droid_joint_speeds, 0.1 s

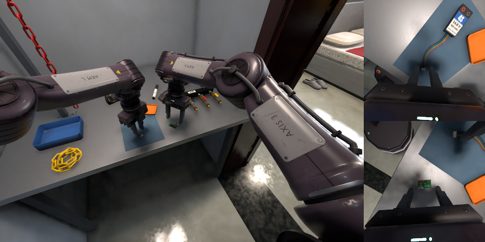R joints 102 0 -136 39 -68 50 -4, 640 -118 40, -10 10 -99, 69 72 0, 58. L joints 106 -1 -129 55 -65 36 14, 613 49 40, 0 0 -100, 71 -71 0, 26. Torso joints 626. Camera 137 -21 539, 68 -18 -71, -25 -97 0

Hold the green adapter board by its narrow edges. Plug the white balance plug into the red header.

[-0.04, -0.05, -0.06, -0.07, 0.02, 0.05, -0.01, 0.50, -0.07, -0.01, 0.06, -0.08, -0.09, -0.05, -0.10, 0.78, 0.003]
